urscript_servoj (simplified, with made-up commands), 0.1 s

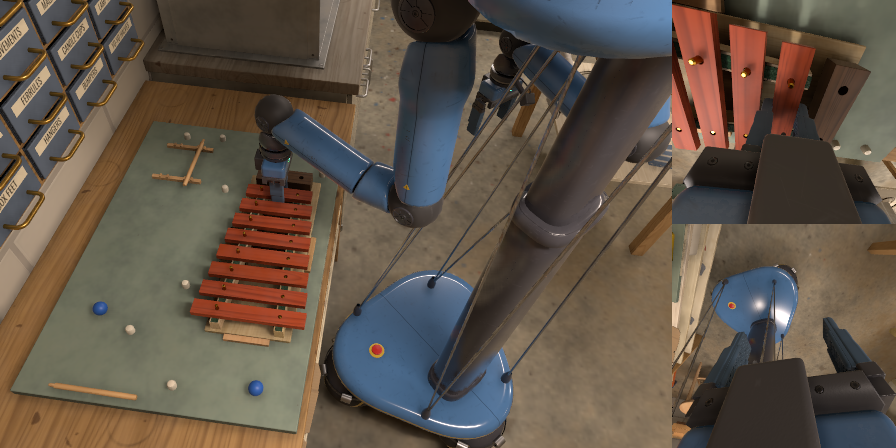R joints 4 -40 142 0 -102 1, 195 -223 127, 0 0 -100, -7 -100 0, 94. L joints 17 -12 115 0 -103 27, 345 300 72, 0 0 -100, 70 -71 0, 29. Torso joints 770. Base. Camera -307 695 930, 46 -41 -79, -62 -79 4
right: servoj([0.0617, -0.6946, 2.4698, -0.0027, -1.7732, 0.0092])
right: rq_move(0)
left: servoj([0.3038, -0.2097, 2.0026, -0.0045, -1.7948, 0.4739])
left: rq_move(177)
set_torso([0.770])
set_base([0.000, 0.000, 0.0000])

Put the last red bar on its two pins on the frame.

right: servoj([0.0586, -0.6944, 2.4701, -0.0030, -1.7737, 0.0121])
left: servoj([0.3056, -0.2128, 1.9990, -0.0042, -1.7877, 0.4721])
left: rq_move(255)
set_base([0.000, 0.000, 0.0001])
